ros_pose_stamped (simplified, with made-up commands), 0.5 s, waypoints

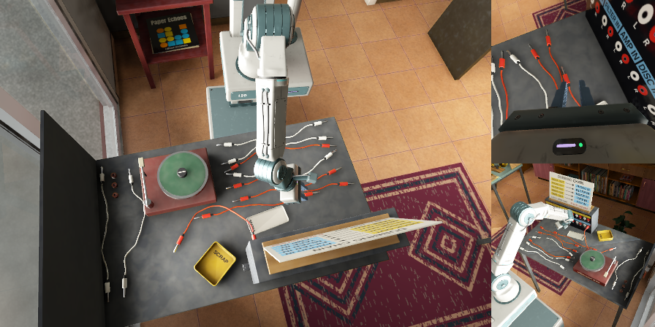R 627 72 76, 11 57 -82, 98 -19 0, 23. Camera 882 -194 1020, -37 9 -93, 12 99 5
pose: {position: {x: 0.6265, y: 0.0720, z: 0.0758}, orientation: {x: -0.736, y: -0.605, z: -0.234, w: 0.193}}
gripper: {position: 0.0229}

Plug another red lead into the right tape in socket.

pose: {position: {x: 0.6123, y: 0.0988, z: 0.0607}, orientation: {x: -0.665, y: -0.682, z: -0.210, w: 0.221}}
